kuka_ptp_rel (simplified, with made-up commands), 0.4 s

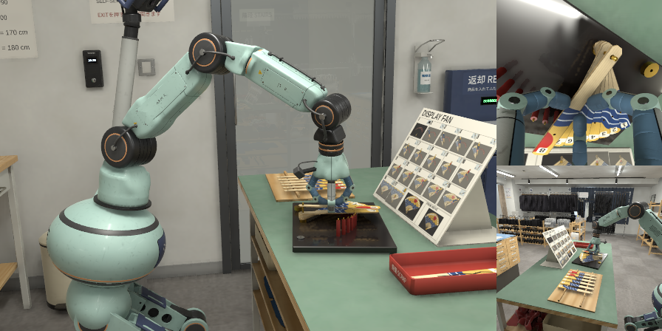R joints 35 33 78 18 64 -117, 475 -284 55, 5 17 -98, 26 95 17, 23, tips 0 -21 132, 16 10 132, -16 10 132. Torso joints 164. Base. Camera 115 -1495 452, 12 97 -22, 99 -13 -3

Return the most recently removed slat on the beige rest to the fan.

PTP_REL {A1 -0.15, A2 0.56, A3 0.48, A4 0.15, A5 -1.04, A6 -0.20}
GRIP(8.3)
